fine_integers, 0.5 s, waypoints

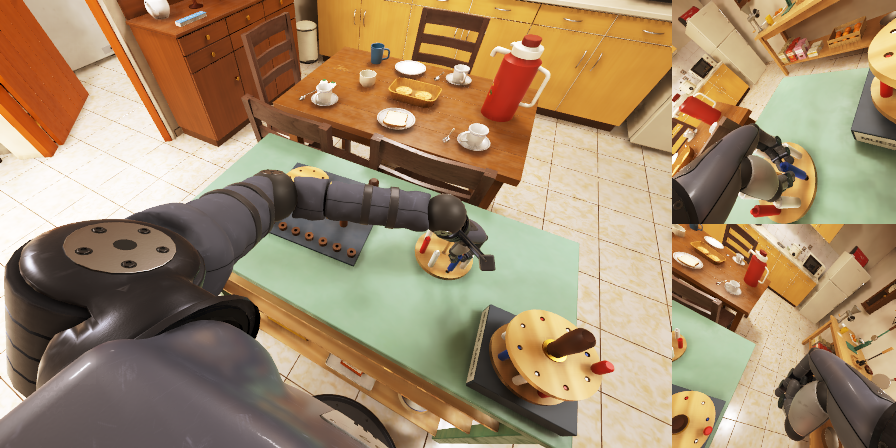R 530 -275 406, 0 0 -100, 100 0 0, 0, tips 21 44 80, 18 48 125, 6 44 75, -10 40 66, -23 39 60. L 565 41 86, -1 0 -100, -90 43 1, 6, tips 15 -36 123, 24 -58 125, 6 -56 125, -10 -42 56, -22 -41 51. Base. Head 39 52. Camera 109 47 673, 47 38 -79, 63 -78 0
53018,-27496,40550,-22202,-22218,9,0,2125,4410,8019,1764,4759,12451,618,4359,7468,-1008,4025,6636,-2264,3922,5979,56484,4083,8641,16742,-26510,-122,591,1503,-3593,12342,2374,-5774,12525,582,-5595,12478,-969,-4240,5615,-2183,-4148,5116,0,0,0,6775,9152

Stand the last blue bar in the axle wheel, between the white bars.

52961,-27583,40461,-22201,-22218,6,0,2086,4377,8039,1743,4779,12427,636,4299,7476,-1006,4005,6781,-2226,3834,6049,56359,4239,8241,16800,-26626,324,0,1623,-4943,11862,2194,-4903,12220,553,-5108,12178,-983,-4184,5647,-2150,-4149,5113,7,1,3,6768,9150
